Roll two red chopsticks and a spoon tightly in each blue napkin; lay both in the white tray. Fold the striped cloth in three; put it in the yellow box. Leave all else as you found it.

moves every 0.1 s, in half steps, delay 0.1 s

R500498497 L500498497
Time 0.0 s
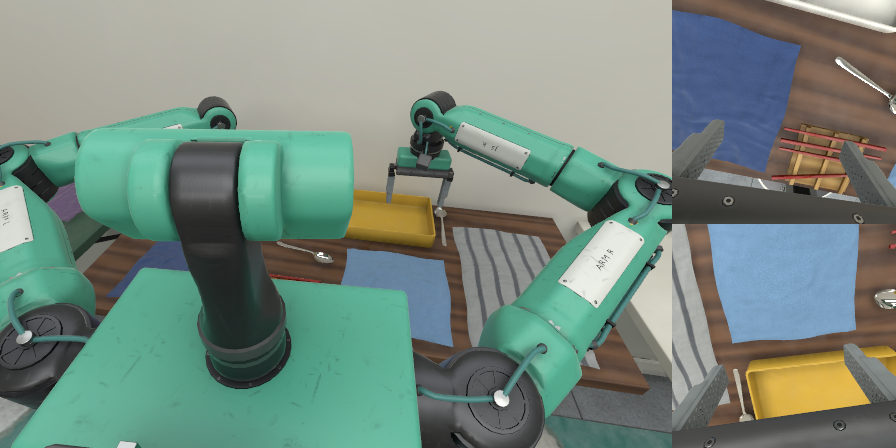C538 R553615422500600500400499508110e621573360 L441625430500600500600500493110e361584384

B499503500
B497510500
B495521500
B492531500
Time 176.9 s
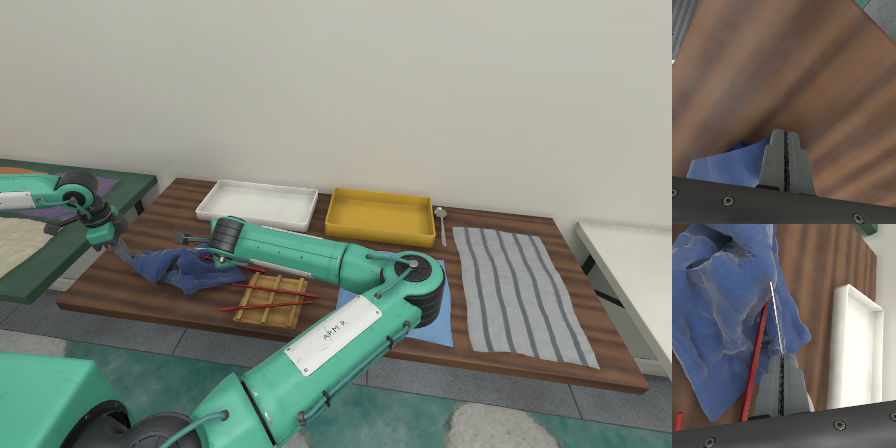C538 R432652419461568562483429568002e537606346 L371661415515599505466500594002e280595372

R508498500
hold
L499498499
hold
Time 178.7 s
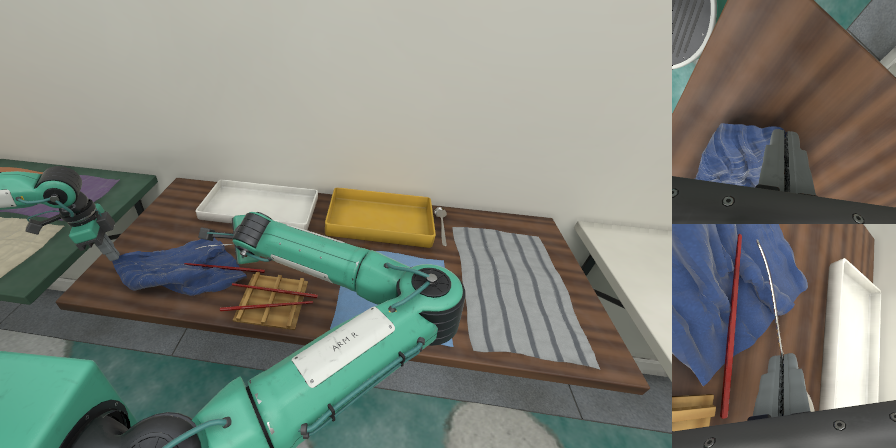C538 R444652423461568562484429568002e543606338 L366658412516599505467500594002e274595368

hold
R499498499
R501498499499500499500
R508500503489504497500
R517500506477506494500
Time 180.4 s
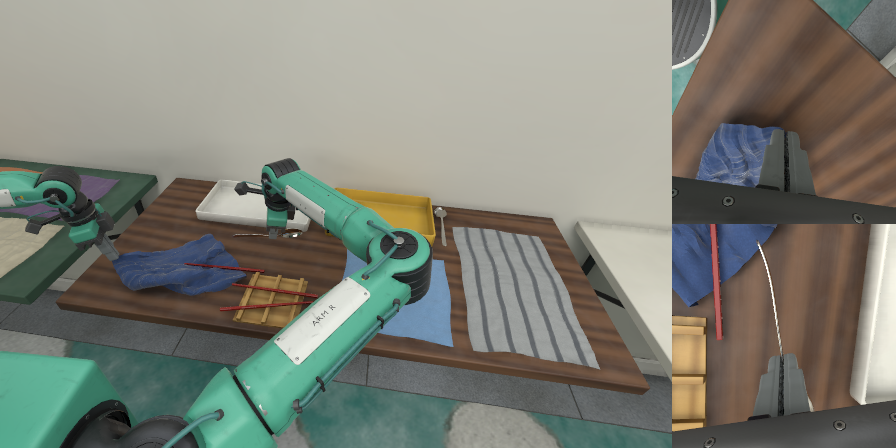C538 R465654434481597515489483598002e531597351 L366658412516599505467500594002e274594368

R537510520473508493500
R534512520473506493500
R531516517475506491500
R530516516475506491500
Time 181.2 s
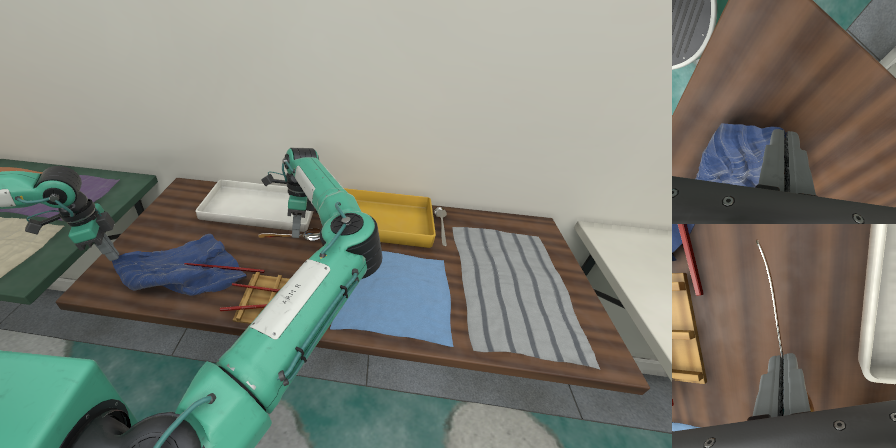C538 R479662443492597475499525597002e512602367 L366658412516599505467500594002e274594368

R508520497475506491500
R504516496476506490500
R501508496486504494500
R500502494496502499510
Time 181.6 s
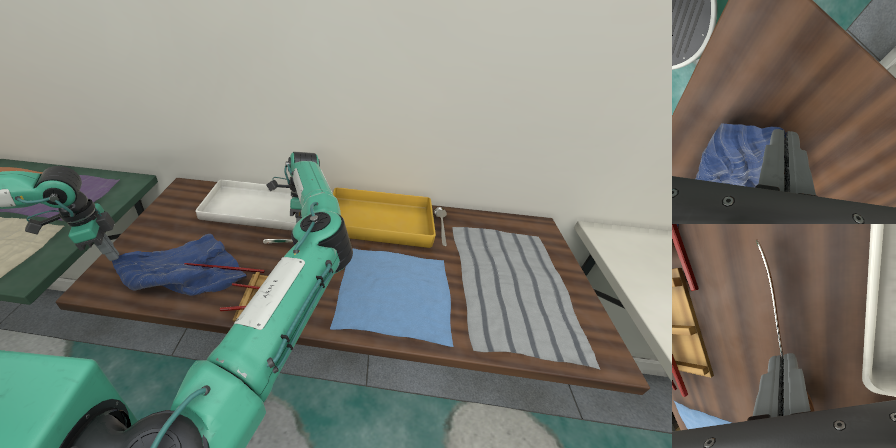C538 R481667443496590457506543590002e498608374 L366658412516599505467500594002e274594368

hold
R500498497
hold
R500498497500500500512
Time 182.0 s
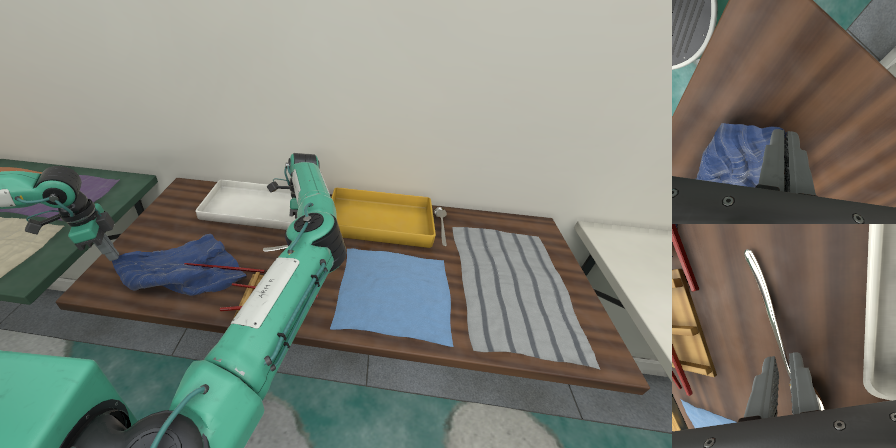C538 R481667443496589455507545589012e497609375 L366658411516599505467500594002e274594368

R500494497
R500492497 L500498497
hold
hold
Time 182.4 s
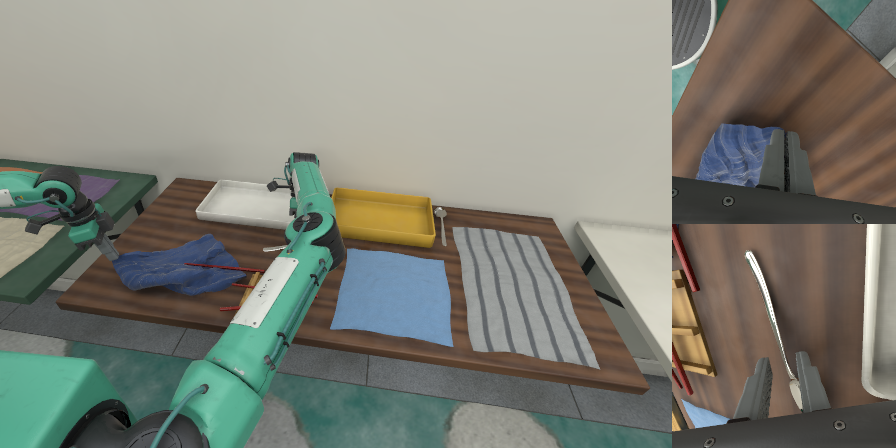C538 R481667443496589455507545589024e497608375 L366658412516599505467500594002e274594368

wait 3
R501498496
R503498494
hold
hold
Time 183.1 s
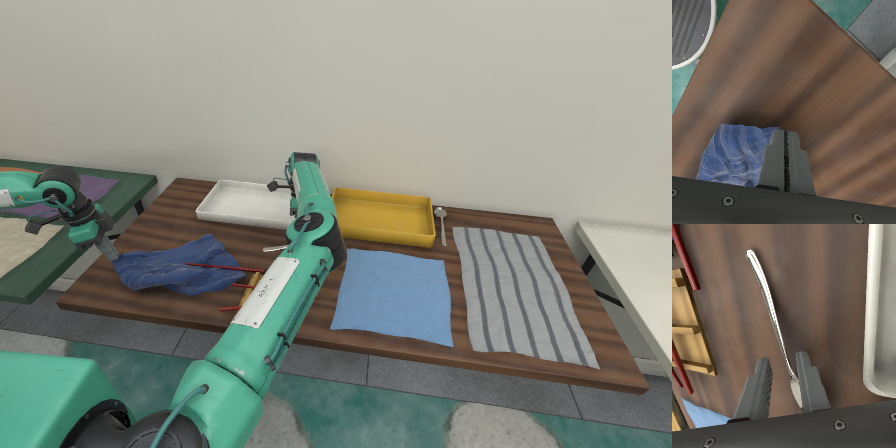C538 R481667442496589455507545589024e497608375 L366658412516599505467500594002e274594368

hold
R494482494507500499496
R487466490516498499500
R477460480518498499500
R466466469517500500500e545462472
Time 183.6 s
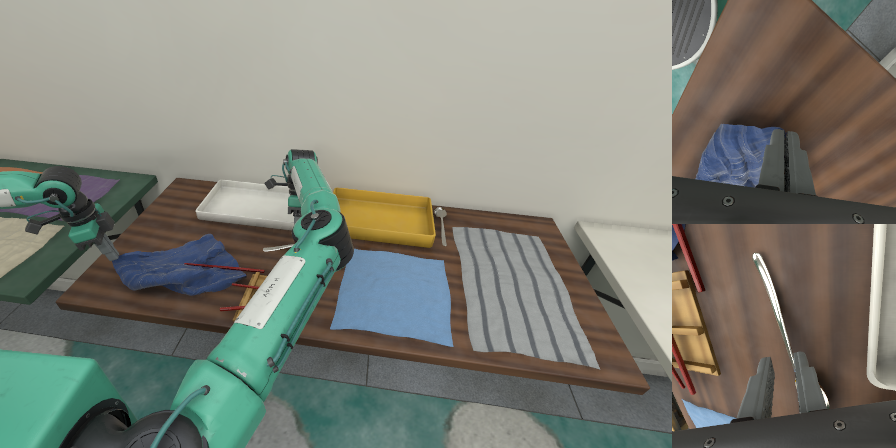C538 R480663442497592460507540591020e502604372 L366658412516599505467500594002e274594368

R456474459517500500500
R449480452517500500500
R446488449517500500500
R445494450517500500500
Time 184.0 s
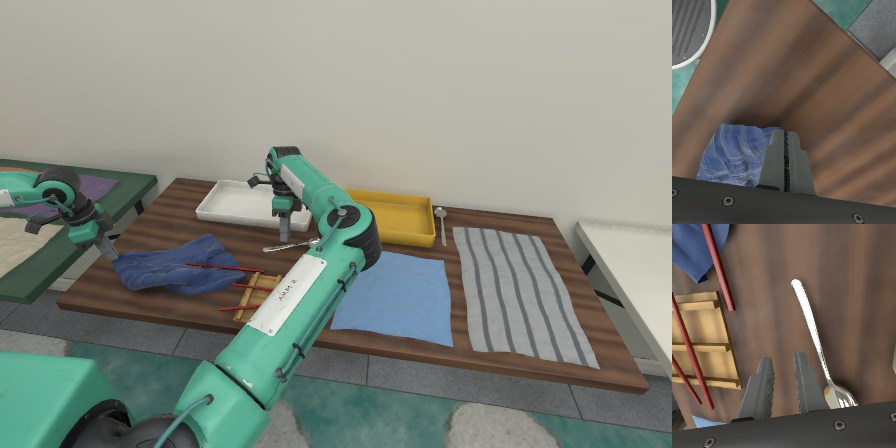C538 R471657434498596473507527596020e513596365 L366658412516599505467500594002e274594368

R445502450517500500500
R445508453517500500500
R449514457517500500500
R455518463517500500500
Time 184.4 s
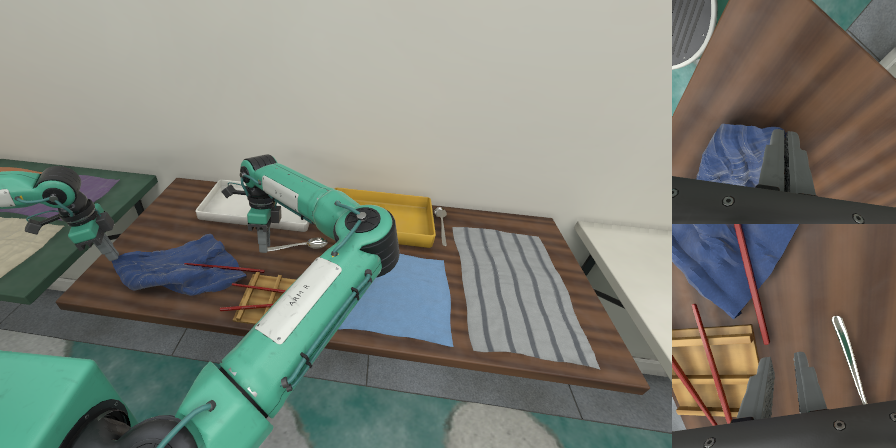C538 R458658423499599486507514599020e519594360 L366658412516599505467500594002e274594368

R465522473517500500500e503498497
R473524482516498499500e501500499
R484514490510498499500e497502503
R496504496503500500500e497502503
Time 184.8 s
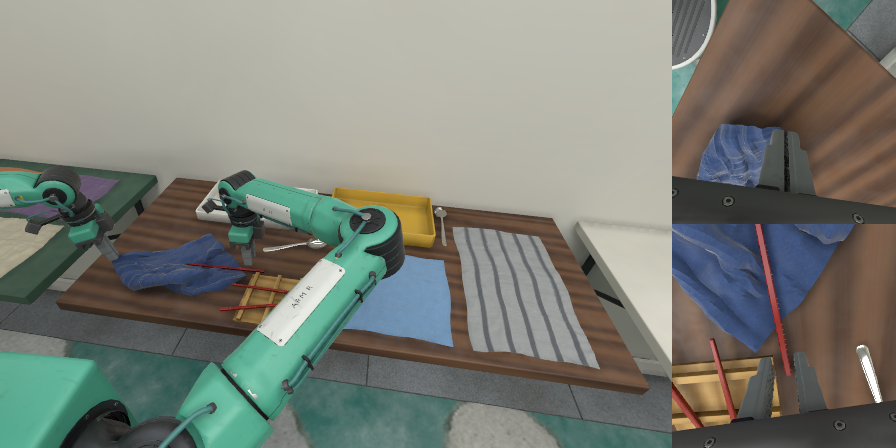C538 R450663417500600499506501600020e521593359 L366658412516599505467500594002e274594368

hold
hold
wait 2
R500498500
hold
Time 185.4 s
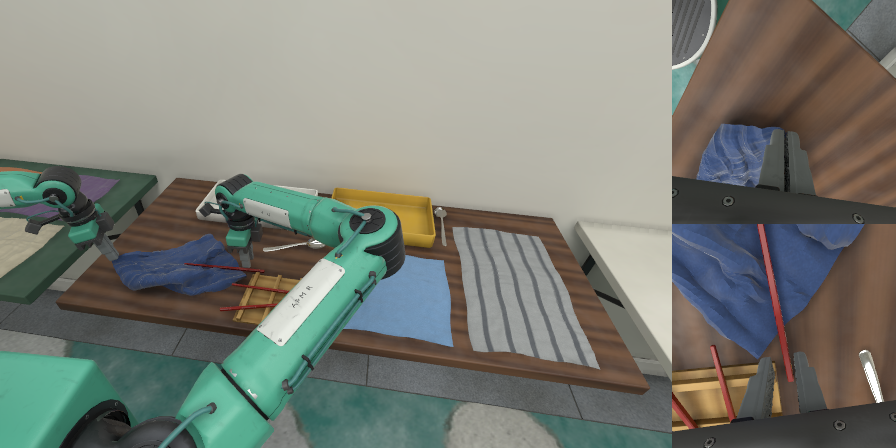C538 R450663417500600501506499600020e521593358 L366658412516599505467500594002e274594368

hold
hold
R500518500
R499534501
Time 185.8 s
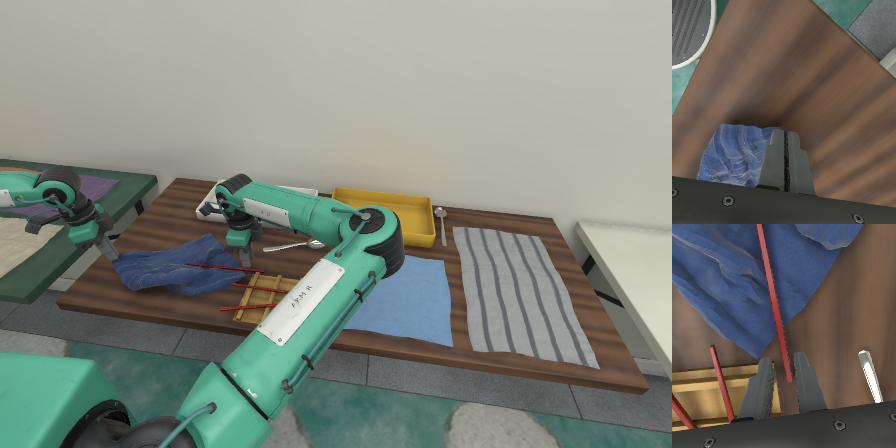C538 R449664417500600501506499600020e521593359 L366658412516599505467500594002e274594368

R497534500
R499526499
R500516497
R501506499
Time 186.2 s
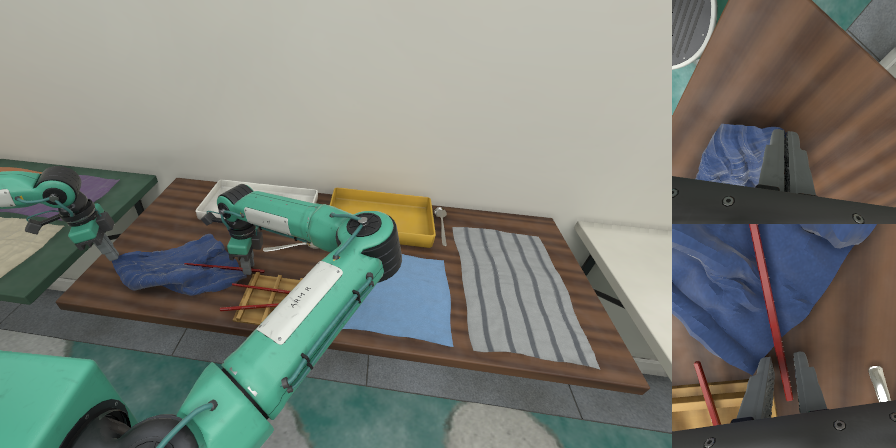C538 R449671418500600500506500600020e520596360 L366658412516599505467500594002e274594368

hold
hold
R500498497500500500497
hold
R500498497500500500497
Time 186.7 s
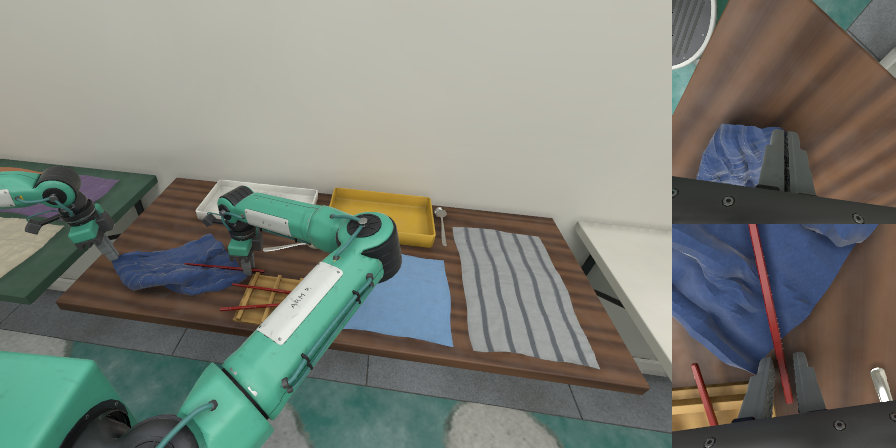C538 R449672418500600500506500600017e520597360 L366658412516599505467500594002e274594368

R500498497500500500497
R500498497500500500497
R500498500500500500497
R500498500500500500497
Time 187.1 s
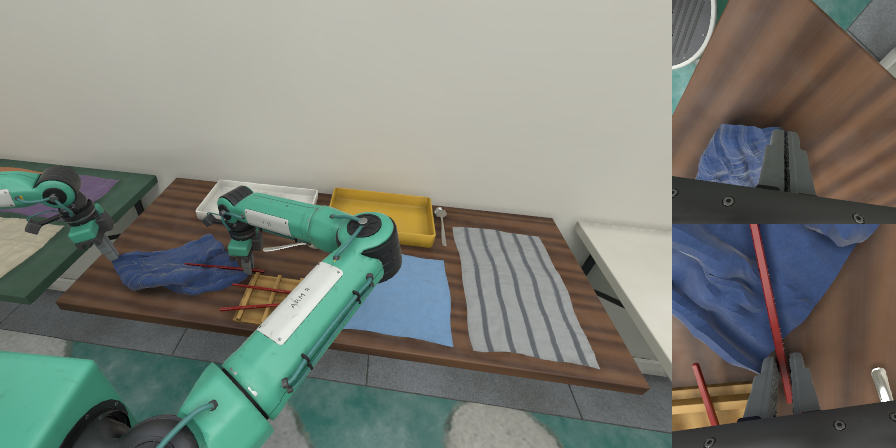C538 R449672418500600500506500600011e520597360 L366658412516599505467500594002e274594368

R500498497500500500497
hold
R501498499500500500497
hold
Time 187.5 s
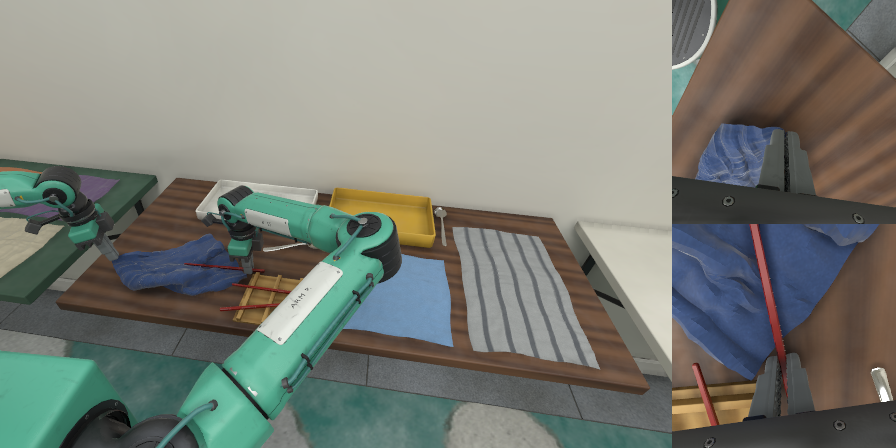C538 R449672418500600500506500600007e520597360 L366658412516599505467500594002e274594368

hold
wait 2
R506486500
R516474501500502500500
R527470504
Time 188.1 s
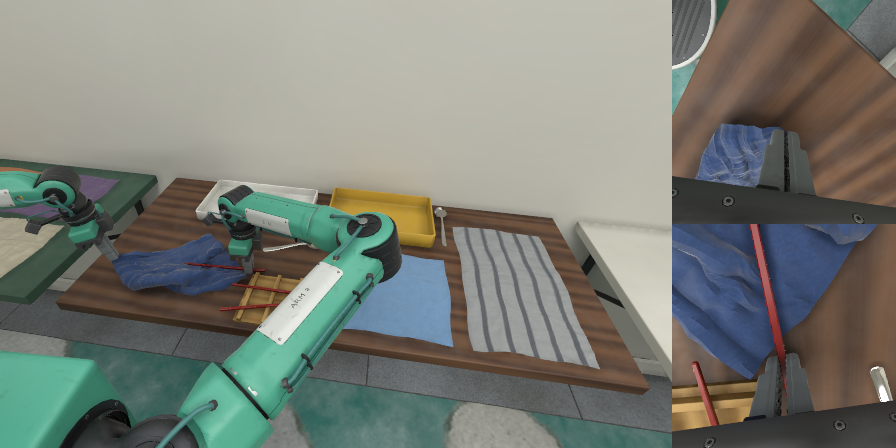C538 R450671418500600500506500600006e521597360 L366658412516599505467500594002e274594368

R537470506
R547476507500502500500
R554482509e521492479
R559488509500502500500
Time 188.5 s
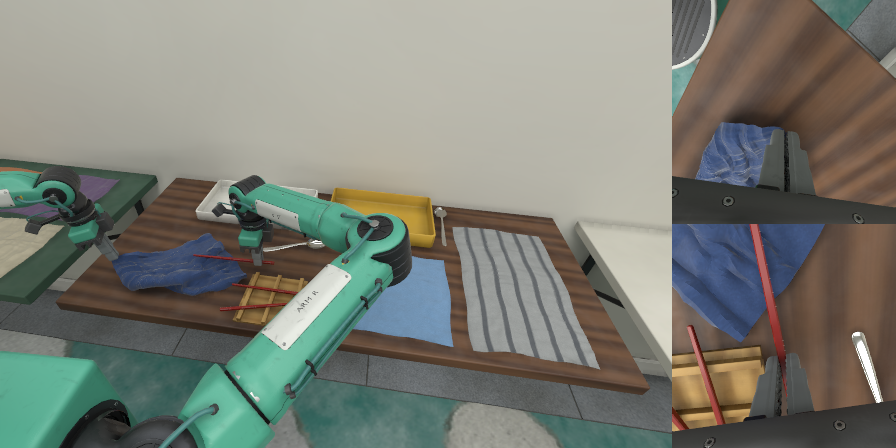C538 R458665419500600500507500600006e525595356 L366658412516599505467500594002e274594368

R561492510501502499500
R562498509501502499500
R561504507500502500500
R559510506500502500500
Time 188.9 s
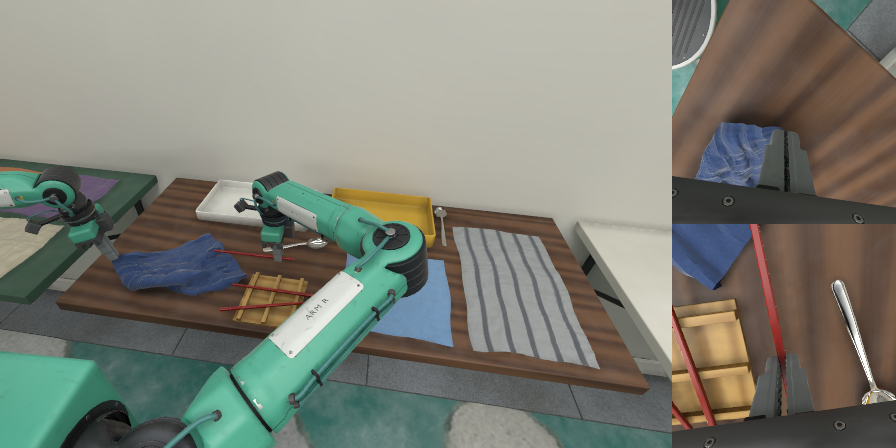C538 R471663422500600501509499600006e530595351 L366658412516599505467500594002e274594368

R555514507
R548518506500502500500
R541520501
R531524500
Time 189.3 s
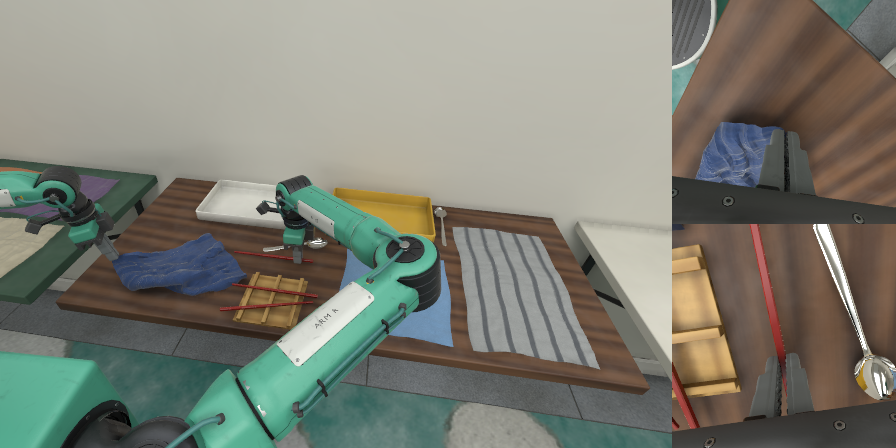C538 R483667424500600500510500599006e535598347 L366658412516599505467500594002e274594368

R523524500501502499500
R511514500
R503502497500500500514
hold
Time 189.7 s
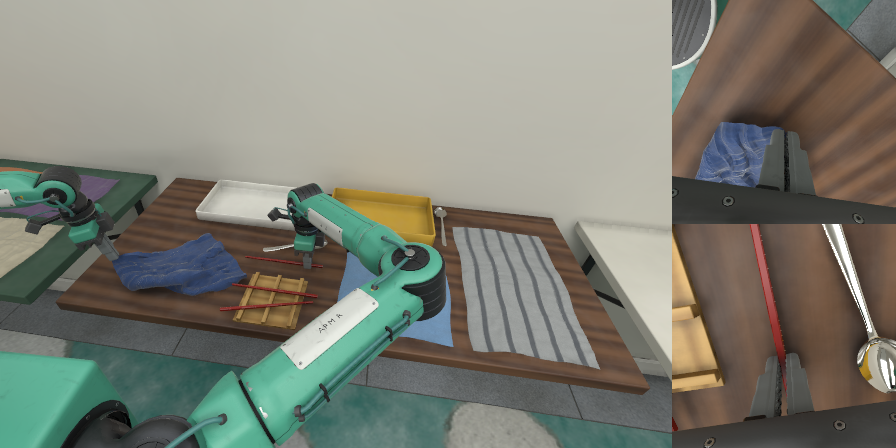C538 R489672424500600501511499599006e537601345 L366658412516599505467500594002e274594368

hold
hold
hold
R499498499
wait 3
R492480500501492501500e492488508
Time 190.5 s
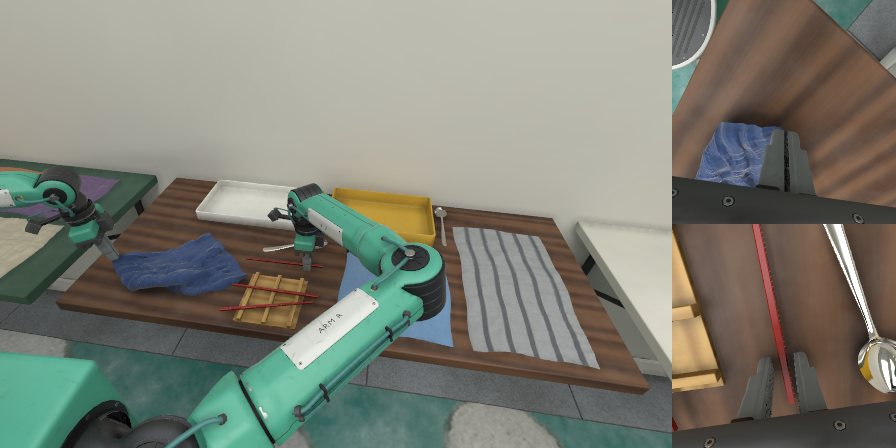C538 R489672424500600500511500599020e537601345 L366658412516599505467500594002e274594368

R483462503500484503514
R469456508500480503500
R458462514499480501500
R446468517499480501500
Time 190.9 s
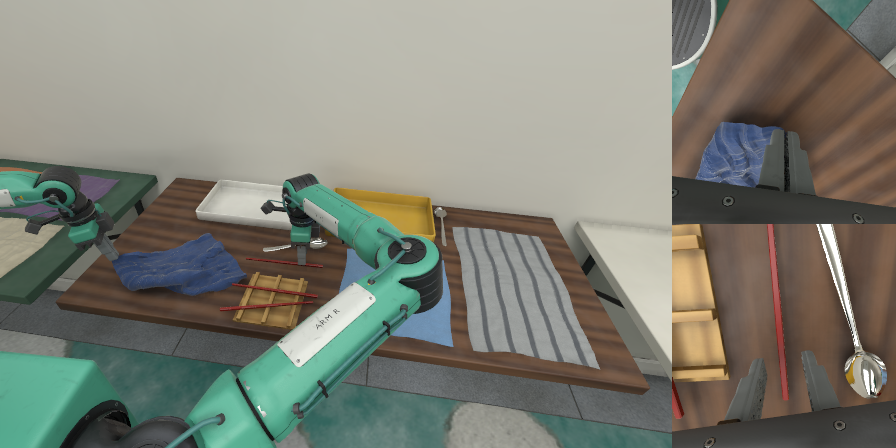C538 R484665425498600500499500600034e535598346 L366658411516599505467500594002e274594368

R436472518500480503500
R429476520500480503500
R424480523500480500500
R421484525500480500500e441492548
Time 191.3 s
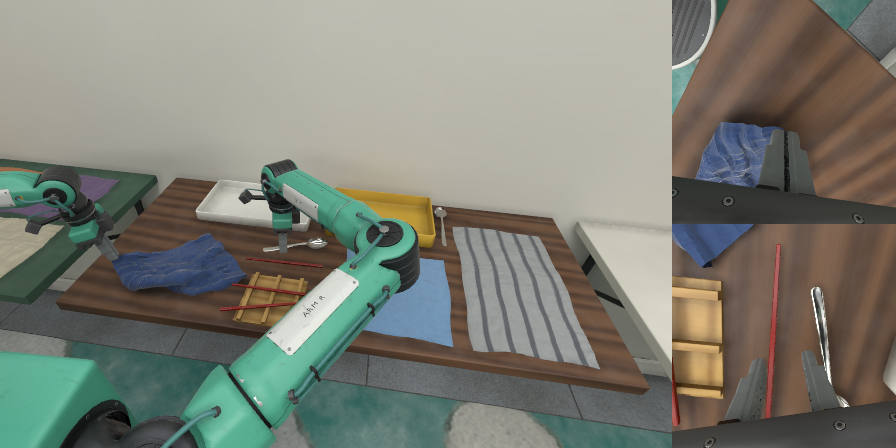C538 R469659430497600499484500599034e527596354 L366658412516599505467500594002e274594368

R418488525500480503500e436492547 L499498499501500499500
R415490525500480503500
R415494525500480503500 L500498497
R417496524500480503500
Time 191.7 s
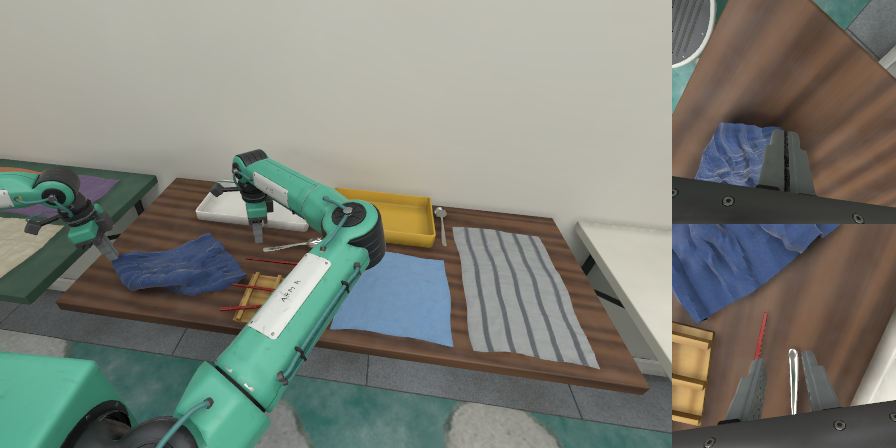C538 R451657436496600498468501595034e514594364 L366658412517598506467500594002e274594367

R419500524500480503500
R419502524501480501500
R421506523501480501500
R426508520500480503500
